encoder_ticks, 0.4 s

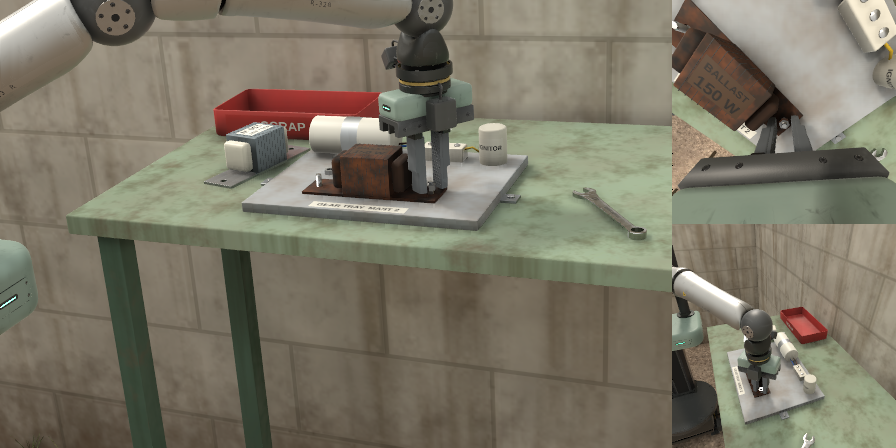R joints -26 58 17 47 -15 76 77, 628 377 915, 0 0 -100, 62 78 0, 20. Torso joints 465. Camera 1071 -877 1388, -39 84 -37, 92 39 -8
1751,2706,2240,2585,1881,2917,2928,20,465

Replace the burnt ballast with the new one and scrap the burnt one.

1723,2700,2169,2584,1943,2915,3425,0,464
